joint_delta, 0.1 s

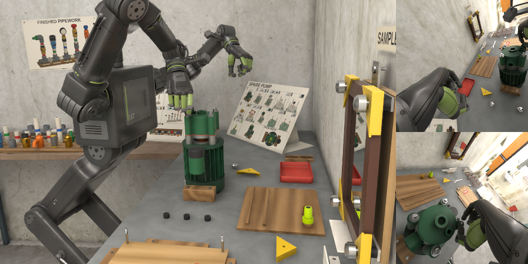R joints 145 4 -107 120 122 -92 155, 295 -39 259, 0 1 -100, 52 -85 -1, 7, tips 17 31 106, 18 63 108, 6 43 74, -10 40 65, -21 38 59. L joints 117 86 -82 114 119 -75 4, 371 298 337, 0 -26 -97, -82 55 -15, 8, tips 18 -30 106, 18 -64 108, 6 -44 74, -10 -40 66, -22 -39 60. Torso joints 325. Base. Camera 724 -1034 487, -36 90 -25, 93 36 -5

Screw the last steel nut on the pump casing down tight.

R489578544608354561328499t500499501i500500500m500501500r500500501l500501501 L500500500501499501501501t500500500i500500500m500500500r500500500l500500500 B500500500
